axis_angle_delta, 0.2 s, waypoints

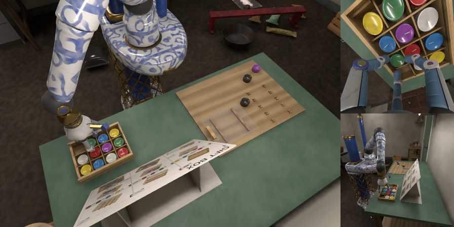R 347 -366 830, 0 -2 -100, 51 -86 1, 39, tips 0 -28 146, 24 13 146, -24 13 146. Base. Camera 754 -242 1511, -46 25 -85, 47 88 0

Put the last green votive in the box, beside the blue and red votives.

position: 0.0 0.0 0.0; gripper: 4.1; thumb: 0.0 0.0 0.0; index: 0.1 0.0 0.0; middle: -0.2 0.1 0.0
base: 0.0 0.0 0.0
